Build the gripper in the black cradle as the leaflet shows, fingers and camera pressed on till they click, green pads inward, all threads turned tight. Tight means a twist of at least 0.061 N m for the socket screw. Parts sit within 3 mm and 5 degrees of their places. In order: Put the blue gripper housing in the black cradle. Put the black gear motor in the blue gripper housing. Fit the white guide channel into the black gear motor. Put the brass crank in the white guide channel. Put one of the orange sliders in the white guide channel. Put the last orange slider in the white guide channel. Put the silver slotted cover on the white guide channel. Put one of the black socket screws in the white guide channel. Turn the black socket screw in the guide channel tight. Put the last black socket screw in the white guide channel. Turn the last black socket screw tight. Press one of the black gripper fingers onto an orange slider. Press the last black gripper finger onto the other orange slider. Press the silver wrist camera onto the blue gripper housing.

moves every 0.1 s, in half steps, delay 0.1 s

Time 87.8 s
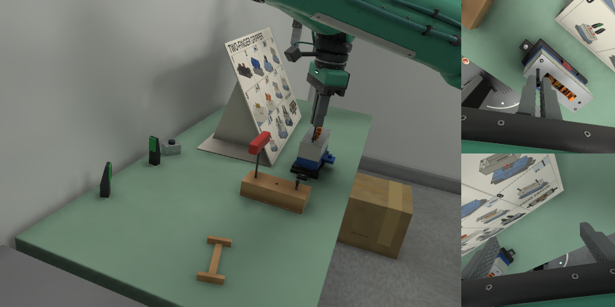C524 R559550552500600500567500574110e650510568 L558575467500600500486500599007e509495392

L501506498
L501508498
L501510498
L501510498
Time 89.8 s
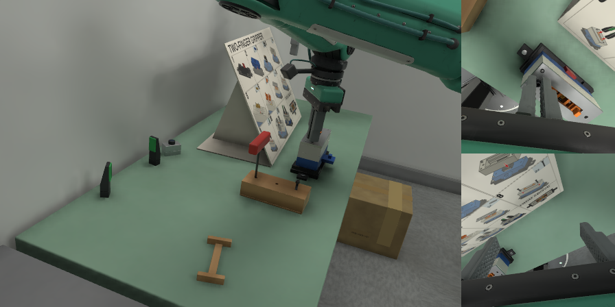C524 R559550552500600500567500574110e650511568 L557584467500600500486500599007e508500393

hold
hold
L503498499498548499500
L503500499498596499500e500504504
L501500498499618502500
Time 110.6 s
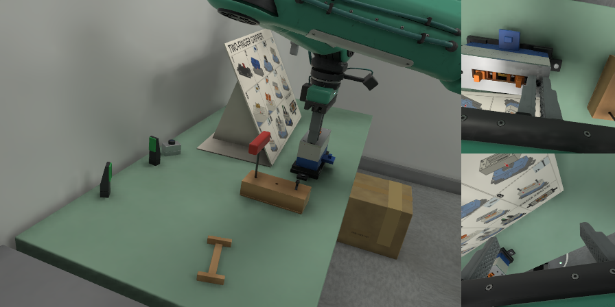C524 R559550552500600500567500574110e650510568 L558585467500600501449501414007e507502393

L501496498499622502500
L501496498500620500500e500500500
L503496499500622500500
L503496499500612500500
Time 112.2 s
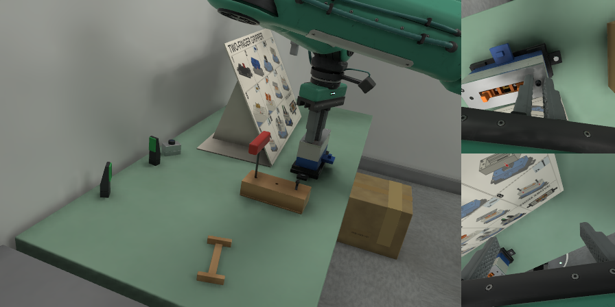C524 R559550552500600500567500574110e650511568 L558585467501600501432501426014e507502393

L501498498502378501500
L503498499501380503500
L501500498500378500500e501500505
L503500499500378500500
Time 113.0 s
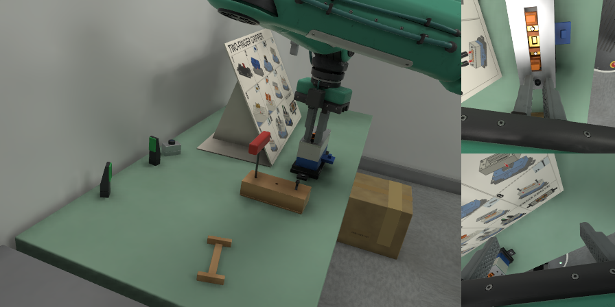C524 R559550552500600500567500574110e650511568 L558585467499600500585500448014e507502394

L503498499502378501500
L503498499502378501500e501498503
L501498498500378500500
L501498498500378500500
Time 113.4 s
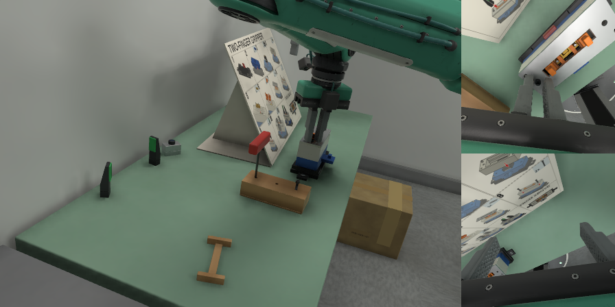C524 R559550552500600500567500574110e650511568 L558585467499600500595501532014e508501394

L501500498502380501500e500500500
L503500499502380501500
L503498499503378499500e502498501
L503498499501378498500
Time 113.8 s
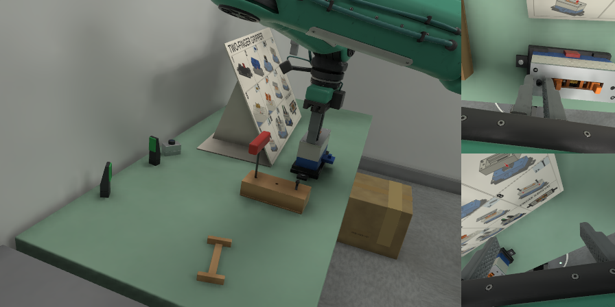C524 R559550552500600500567500574110e650511568 L558585467500600499536501593014e508501394

L501498498500378500500
L501498498500388500500e500500500
L500498500502428501500
hold
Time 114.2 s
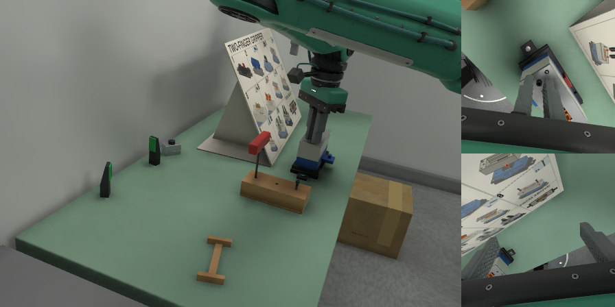C524 R559550552500600500567500574110e650511568 L558585467501600499452501588014e508501394

L503498499500496500500
hold
hold
L503500499500548500486
L503500499500598500500e499502502
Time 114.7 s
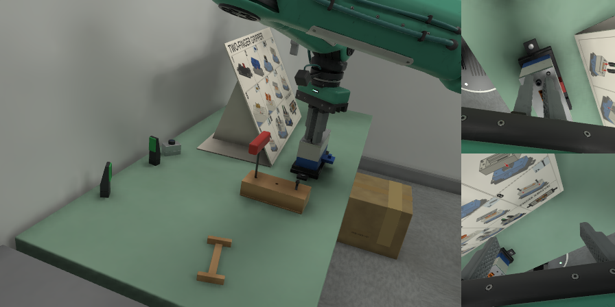C524 R559550552500600500567500574110e650511568 L558585467501600500442501581014e508501394

L501500498500620500500
L501500498499620502500
L501500498499622502500e500502504
L501500498500622500500
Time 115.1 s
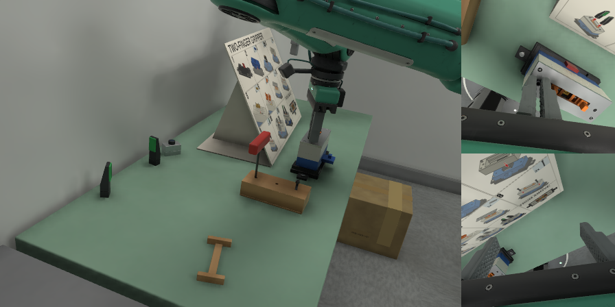C524 R559550552500600500567500574110e650511568 L558584467500600500515500599006e507502394

L501500498498622499500e501500505
L501500498497620501500
L501500498499622502500
L501500498500620500500e501502503
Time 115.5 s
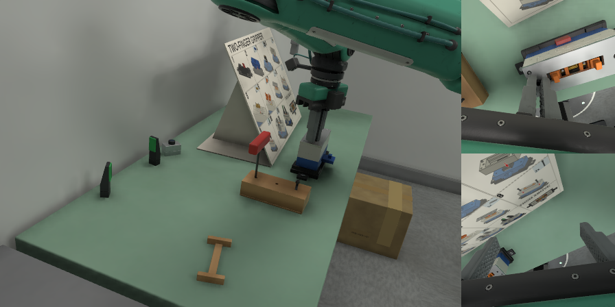C524 R559550552500600500567500574110e650511568 L558585467500600499586500551006e508501394

L501500498500622500500
L501500498500622500500
L501498498500620500500e500502500
L501498498499620502500
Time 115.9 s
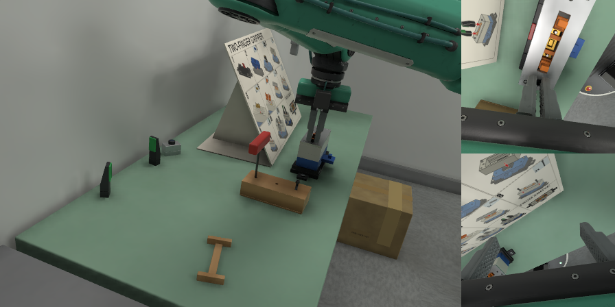C524 R559550552500600500567500574110e650510568 L558585467500600500594500466006e507502394

L501498498499620502500e501500503
L501498498500622500500
L501498498500620500500e499500497
L501498498500620500500
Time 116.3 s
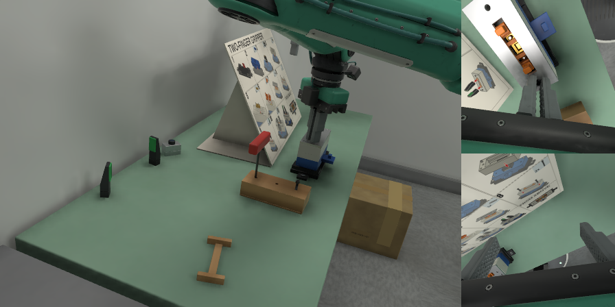C524 R559550552500600500567500574110e650511568 L558585467500600500534501406006e507502393

L501498498499622502500e501500505
L501498498499624502500
L501498498500624500500e500502500
L501498498500622500500
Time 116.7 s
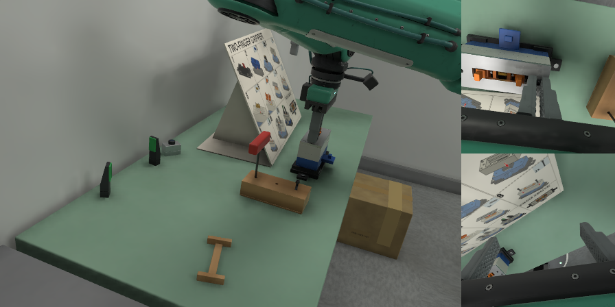C524 R559550552500600500567500574110e650510568 L558585467500600501450500414006e507502393

L501498498500622500500e500500500
L501498498500622500500
L503498499500622500500
L501498498499612502500e499500502
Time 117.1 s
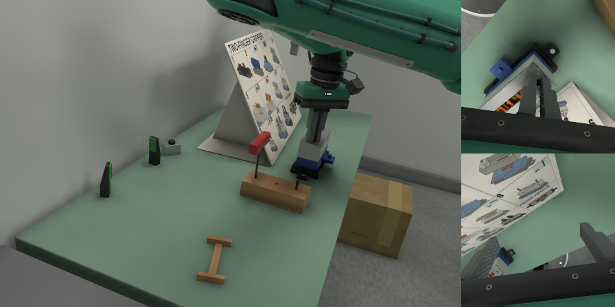C524 R559550552500600500567500574110e650510568 L558585467501600501401501485006e507502393

L501498498500572500500
hold
L501498498500504500500
hold
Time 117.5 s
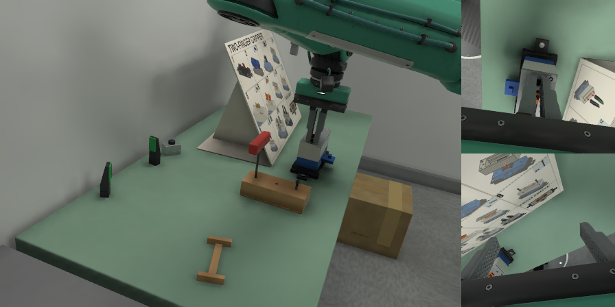C524 R559550552500600500567500574110e650510568 L558585467501600501407501537006e507503393

L501498498499492502510
L501498498500452500508
L503498499500408500500e501500505
L503498499500382500500
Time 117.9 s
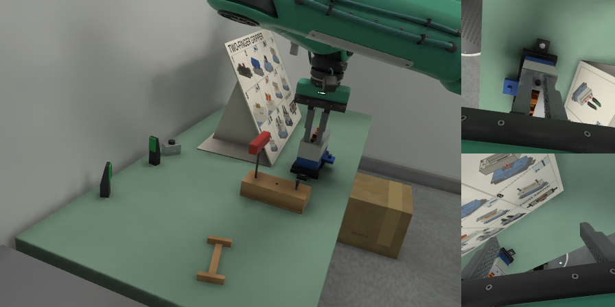C524 R559550552500600500567500574110e650510568 L557585467500600500403500525014e507503393

L503498499500378500500e501498503
L501500498500380500500
L501498498502378501500e500498500
L501498498502380501500
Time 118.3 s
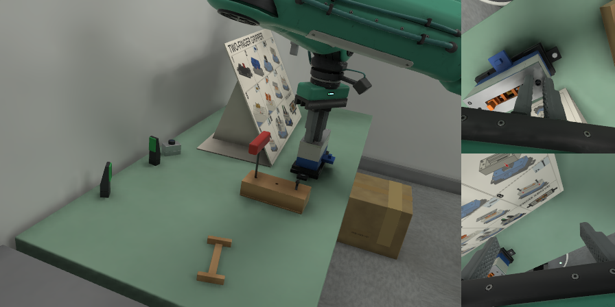C524 R559550552500600500567500574110e650511568 L558585467501600500418501442014e507502393

L503498499500378500500e499498502
L503500499500378500500
L502498501500380500500e500500504
L501498498500380500500
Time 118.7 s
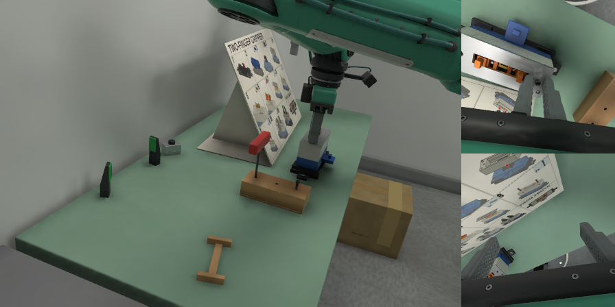C524 R559550552500600500567500574110e650511568 L558585467500600501493501400014e507502393

L501498498500378500500e501498505
L501500498500380500500
L503498499500378500500
L503498499500380500500e501498505
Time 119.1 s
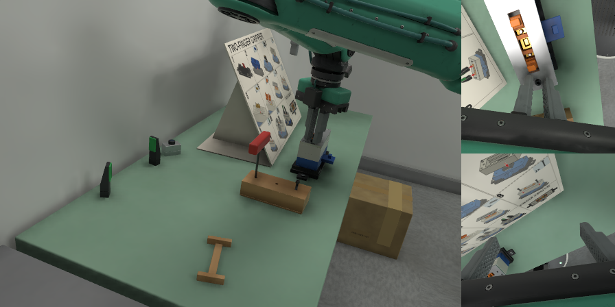C524 R559550552500600500567500574110e650510568 L557585467500600500572500430014e507502394

L503498499502380501500
L501498498502378501500
L501498498500378500500e498500499
L501498498500378500500
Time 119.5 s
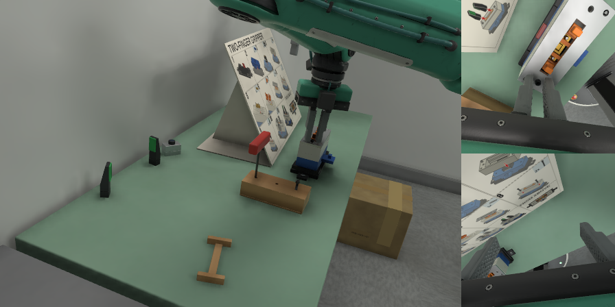C524 R559550552500600500567500574110e650511568 L558585467499600500599501511014e507502394

L503498499500380500500e501498505
L503500499500380500500
L502498501502378501500
L503498499502378501500e500500500
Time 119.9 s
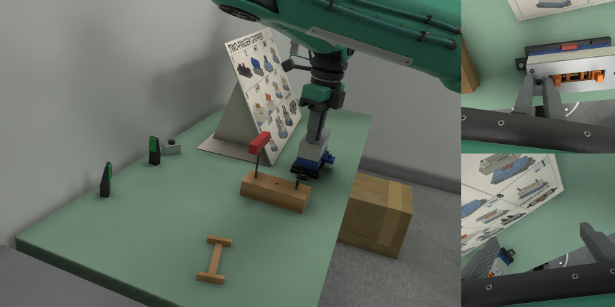C524 R559550552500600500567500574110e650510568 L558585467500600499555501583014e508501394

L501498498502378501500
L501498498500378500500e500498500
L503500499501386498500
L503500499502428501500
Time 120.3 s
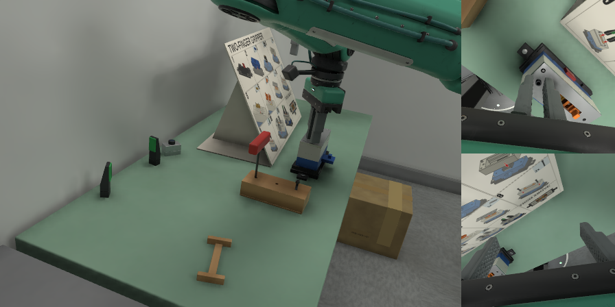C524 R559550552500600500567500574110e650510568 L558585467500600499471501596014e508501394

L501498498502470501500
hold
L503498499500500500500
L503500499500510500486
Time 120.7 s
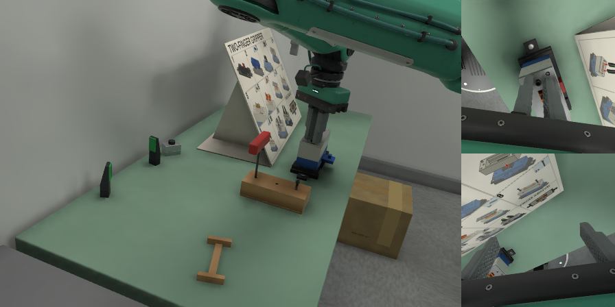C524 R559550552500600500567500574110e650510568 L558584467501600500441500581014e507501393

L501500498500550500500e500498500
L501498498500594500500
L501498498499616502500
L501498498499622502500e500500504
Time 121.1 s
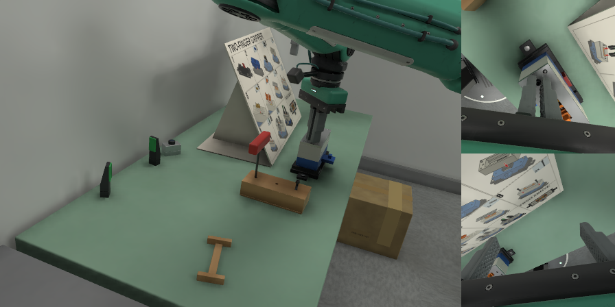C524 R559550552500600500567500574110e650511568 L558585467501600500472500596007e508501394

L501498498497622501500
L501498498497620501500e500500504
L501498498498620499500
L501498498500620500500e500500500
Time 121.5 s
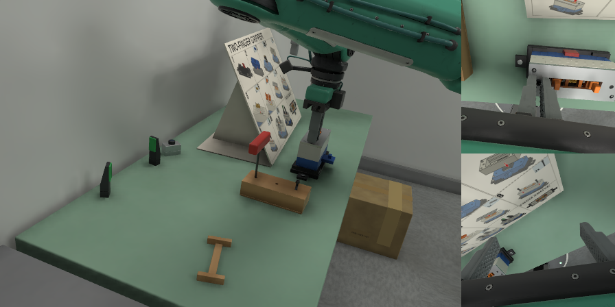C524 R559550552500600500567500574110e650510568 L558585467500600500556500583007e507502394

L501498498499622502500
L501498498499622502500
L501498498499620502500e501500503
L501498498500620500500
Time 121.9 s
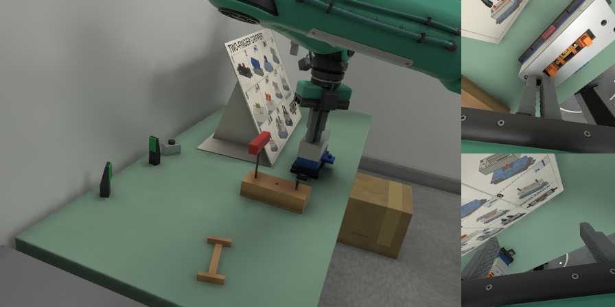C524 R559550552500600500567500574110e650510568 L558585467500600500600500509007e507502394

L501498498499622502500e501498503
L501498498499620502500
L501498498499622502500e501500505
L503498499500622500500
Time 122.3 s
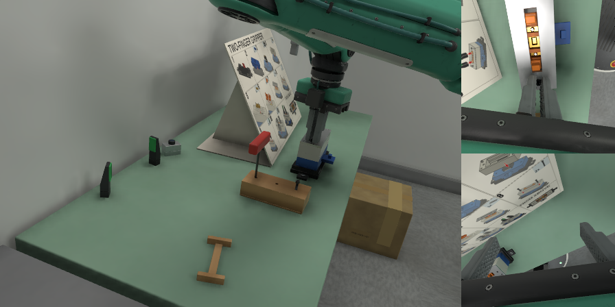C524 R559550552500600500567500574110e650511568 L558585467500600500571500430007e507502394

L503498499500622500500e501500503
L501498498500620500500
L501498498500620500500
L501498498500622500500e500502500
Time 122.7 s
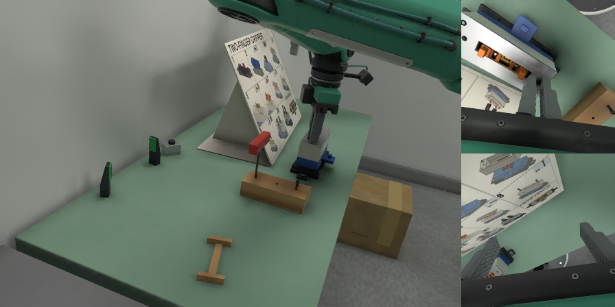C524 R559550552500600500567500574110e650510568 L558585467500600501491501400007e507502393

L501498498500620500500
L501498498500620500500
L501498498500620500500e500500500
L501498498500622500500
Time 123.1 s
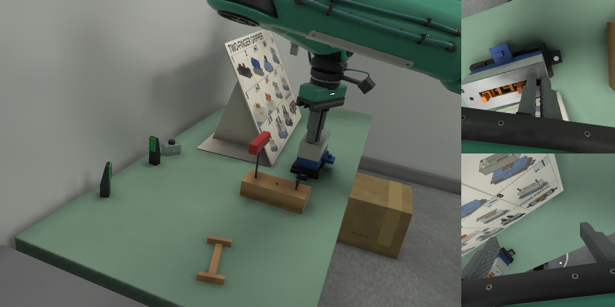C524 R559550552500600500567500574110e650510568 L558585467501600501418501443007e507503393

L501498498500620500500
L501498498500614500500e501500503
L501498498500572500500
L501498498500528500500
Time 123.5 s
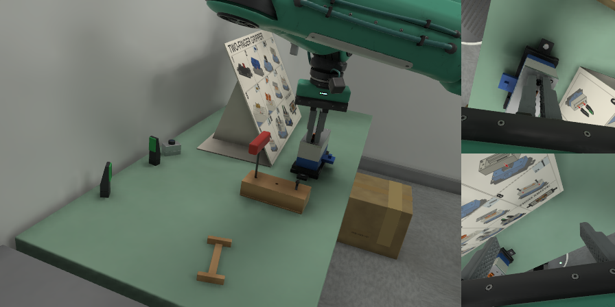C524 R559550552500600500567500574110e650511568 L558585467501600500403501526007e507503393

hold
hold
L501498498500454500510
L501498498500408500507
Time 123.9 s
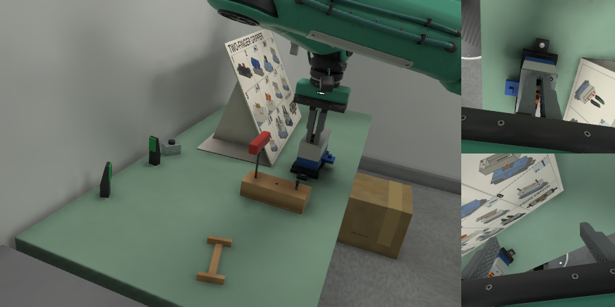C524 R559550552500600500567500574110e650511568 L558585467501600500407501538007e507502393

L501498498500386500500e501498503
L503498499500384500500
L503498499499386502500
L503498499499386502500e500502504
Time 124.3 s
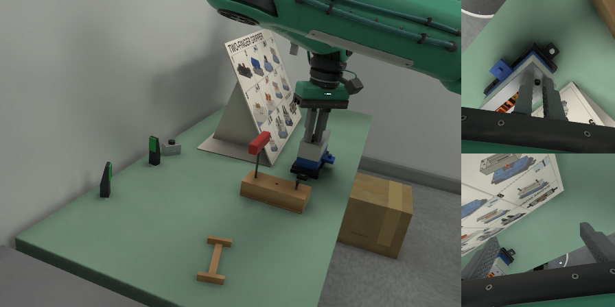C524 R559550552500600500567500574110e650510568 L558585467501600500406501465014e507502393

L503498499502384501500
L503498499502384501500e501498503
L501498498500386500500
L501498498500386500500e501496503
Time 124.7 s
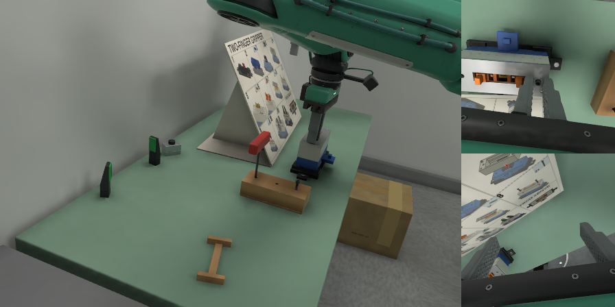C524 R559550552500600500567500574110e650511568 L558585467500600501463501407014e507502393

L501498498500386500500
L503498499500392500500
L503498499500432500500
L501500498500474500500
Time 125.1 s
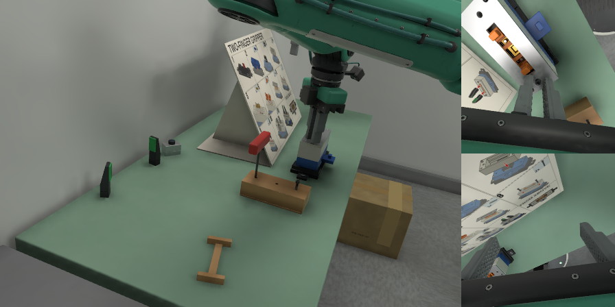C524 R559550552500600500567500574110e650511568 L558585467500600500542500409014e507502393

hold
hold
L503498499500546500486e501494503
L503498499500594500500
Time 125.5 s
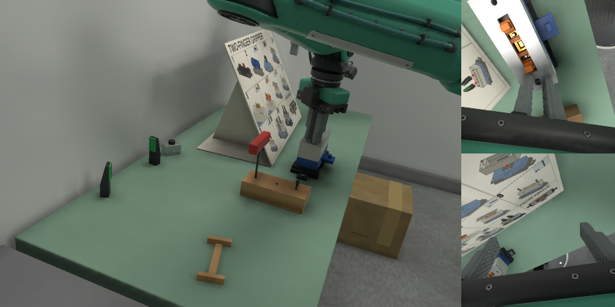C524 R559550552500600500567500574110e650511568 L558585467500600500552500415014e507503393

L503498499500614500500
L501498498500616500500e500502500
L501498498500616500500
L501498498500616500500e500500500
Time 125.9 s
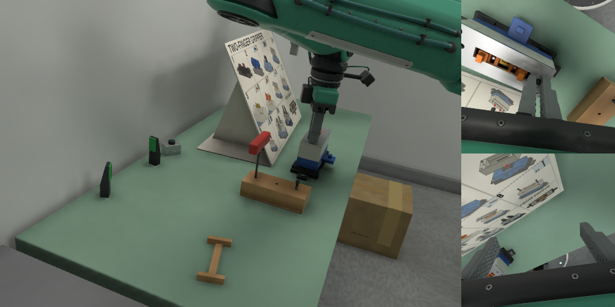C524 R559550552500600500567500574110e650511568 L558585467500600500481500402007e507502393

L501498498500616500500
L501498498500610500500e501500503
L501498498500584500500
L501496498500558500500
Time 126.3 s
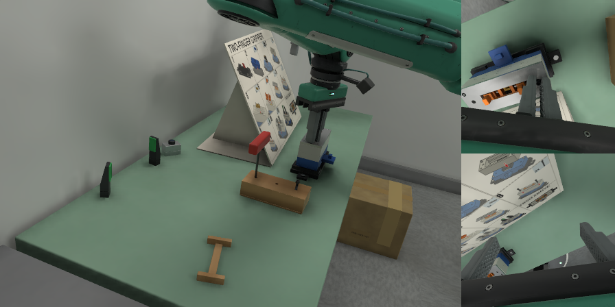C524 R559550552500600500567500574110e650511568 L558585467501600500415501447007e507502393

L501496498500540500500
L501496498500538500500
L501496498500538500500
L501496498500542500500e500494500
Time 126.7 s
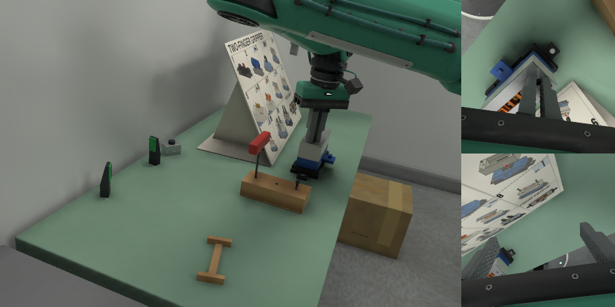C524 R559550552500600500567500574110e650511568 L558585467501600500402501481007e507503393

L501496498500568500500
L501498498500588500500
L501498498500566500500
hold
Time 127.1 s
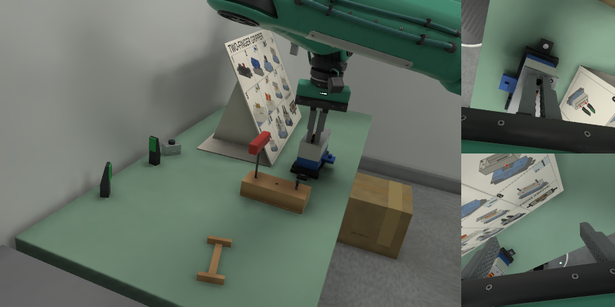C524 R559550552500600500567500574110e650511568 L558585467501600500404501527007e507503393

hold
hold
L501496498500454500510e502492504
L501496498500406500507
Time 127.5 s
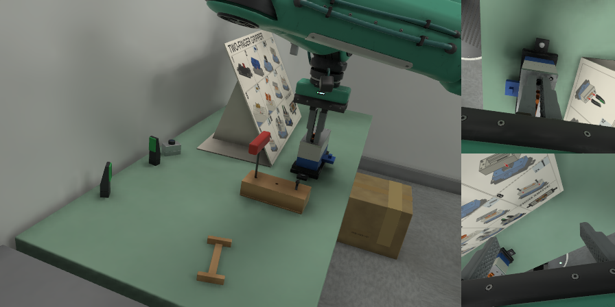C524 R559550552500600500567500574110e650511568 L558585467501600500408501538007e507503393

L501498498500386500500
L501500498499384502500e500502504
L501498498499386502500
L503498499502386501500e501498503
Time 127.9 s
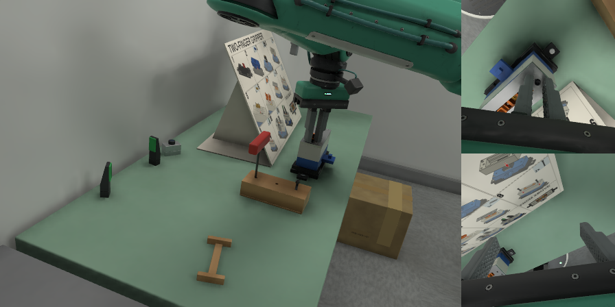C524 R559550552500600500567500574110e650511568 L558585467501600500406501466014e507503393

L503498499502386501500
L501498498500386500500
L501498498500384500500e501500503
L503500499500382500500
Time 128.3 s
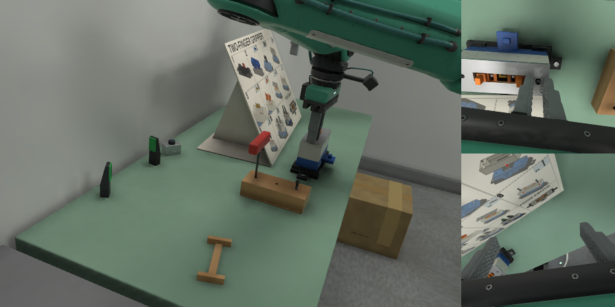C524 R559550552500600500567500574110e650510568 L558585467500600501461501408014e507503393

L503498499500384500500e501496505
L501498498500392500500
L501498498502432501500
hold
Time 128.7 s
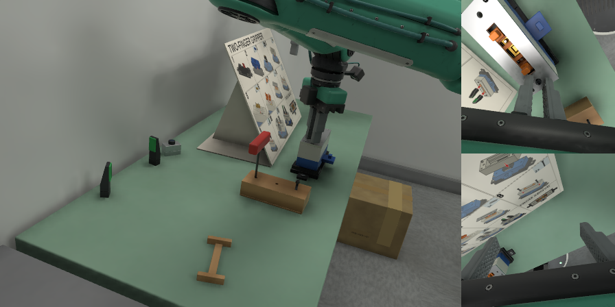C524 R559550552500600500567500574110e650510568 L558585467500600500542500409014e507502394

L503498499500496500500
hold
L503498499500508500486
L501498498500546500500
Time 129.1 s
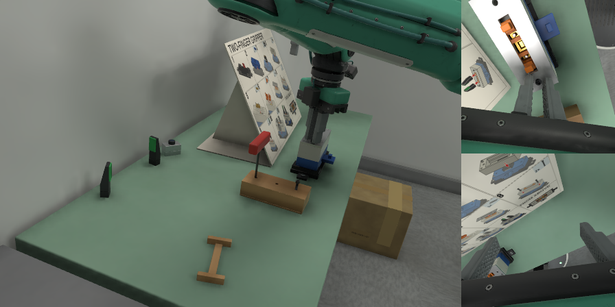C524 R559550552500600500567500574110e650510568 L558585467500600500552501415014e507502394

L501498498500590500500e502500504
L501498498500610500500
L501498498499616502500
L501498498499616502500e501502505
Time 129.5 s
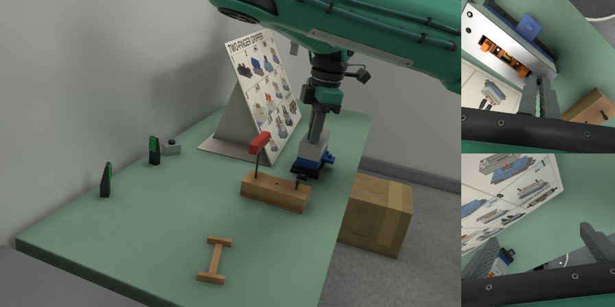C524 R559550552500600500567500574110e650511568 L558585467500600501502501400006e507502393

L501498498500476500500
hold
hold
hold
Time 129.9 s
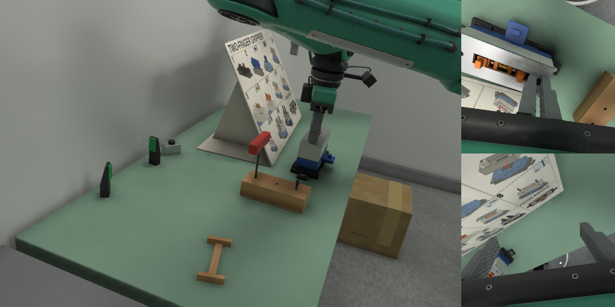C524 R559550552500600500567500574110e650511568 L558585467500600501488501401006e507502393

hold
L501498498500510500500
L501498498500520500500
L501498498500524500500
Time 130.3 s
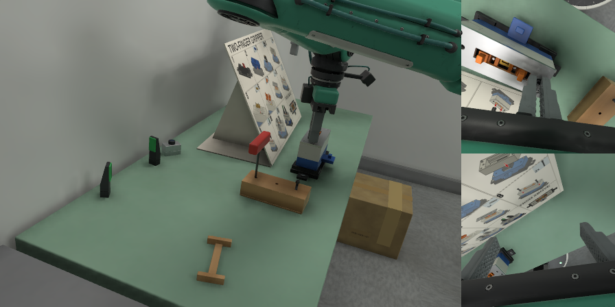C524 R559550552500600500567500574110e650511568 L558585467500600501489501401006e507503393

L503498499500524500500
L501498498500516500500
hold
hold
